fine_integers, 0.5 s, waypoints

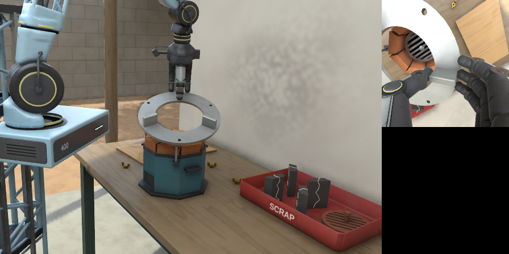R 366 420 348, -5 18 -98, -25 95 18, 46, tips 0 -36 177, 30 32 177, 0 33 178, -30 32 177. Base. Camera 679 -915 576, -19 95 -26, 98 21 5
36606,42000,34814,3932,-30785,-2848,4634,0,-3625,17653,3034,3163,17747,0,3339,17787,-3034,3150,17727,0,0,0

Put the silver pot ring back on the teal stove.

35029,43746,35710,4014,-30797,-2448,3132,0,-714,16586,3034,1741,17401,0,1990,17462,-3034,1898,17400,35,2,8
